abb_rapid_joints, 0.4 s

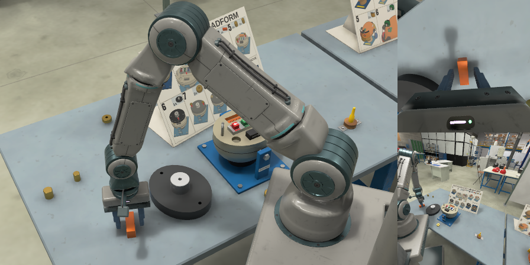R joints 6 48 10 117 -28 18 -89, 496 21 27, 0 -1 -100, 89 45 -1, 48. Torso joints 598. Base. Camera 82 771 1079, 22 -71 -66, -95 -30 1
MoveAbsJ [5.7,48.1,10.5,116.6,-28.1,17.9,-88.7], vmax, fine, tool0;
g_MoveTo 47.9;
Set_torso [598.1];
Set_base [0.0,0.0,0.0];

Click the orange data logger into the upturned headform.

g_MoveTo 0.0;
Set_base [0.1,0.0,0.0];
